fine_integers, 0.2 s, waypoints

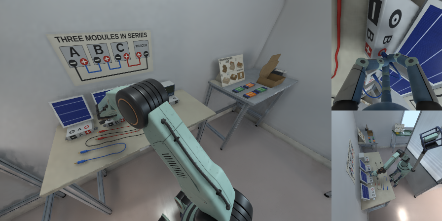R 684 -41 931, 60 -42 -68, 59 -34 73, 0, tips 0 -2 138, 10 3 144, -10 3 143. Base. Camera 36 149 1444, 55 -55 -63, -71 -70 0
68421,-4061,93067,20641,11551,4431,0,0,-208,13804,1047,333,14356,-1015,303,14309,0,0,0

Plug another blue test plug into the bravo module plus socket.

68341,-4129,91858,20709,11613,4346,1946,0,827,13069,-1933,-1087,11837,1883,-1088,11846,4,2,0
